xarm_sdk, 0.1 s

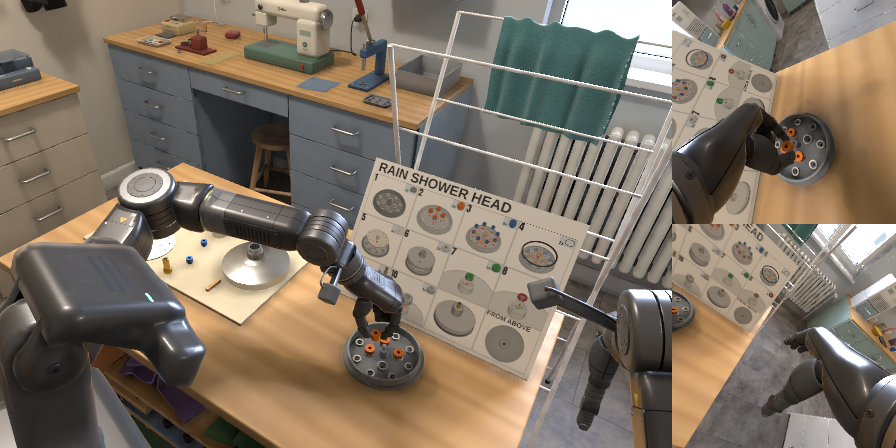R 557 -277 254, 0 0 -100, 97 24 0, 96, tips 15 -12 123, 21 106 124, 4 106 125, -13 107 122, -28 104 102. L 546 54 73, -1 1 -100, -68 73 1, 7, tips 15 -30 124, 16 -60 126, 6 -44 70, -10 -41 62, -22 -40 56. Base. Camera 61 -323 748, 57 58 -58, 73 -68 3
right.set_servo_cartesian([556.8, -277.4, 254.3, -179.9, 0.0, 103.6])
right.set_gripper_position(850)
right.move_thumb(14.9, -12.0, 123.1)
right.move_index(21.1, 105.6, 124.2)
right.move_middle(4.0, 106.3, 125.3)
right.move_ring(-12.5, 106.7, 121.6)
right.move_little(-28.1, 104.4, 102.2)
left.set_servo_cartesian([546.0, 54.5, 73.0, 179.4, 0.0, -136.9])
left.set_gripper_position(59)
left.move_thumb(15.3, -30.3, 124.2)
left.move_index(15.9, -60.2, 125.6)
left.move_middle(6.4, -43.6, 69.6)
left.move_ring(-10.0, -40.6, 62.4)
left.move_little(-21.7, -40.3, 56.3)
base.move(0.0, 0.0, 0.0)

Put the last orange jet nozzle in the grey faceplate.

right.set_servo_cartesian([556.9, -277.4, 254.6, -179.9, 0.0, 103.6])
left.set_servo_cartesian([542.4, 29.3, 55.3, 179.3, 0.1, -140.6])
left.set_gripper_position(0)
left.move_thumb(15.9, -34.3, 123.2)
left.move_index(16.4, -56.0, 124.2)
left.move_middle(6.3, -43.4, 70.1)
left.move_ring(-10.0, -40.4, 62.4)
left.move_little(-21.3, -40.1, 56.7)
base.move(-0.1, -0.1, 0.0)
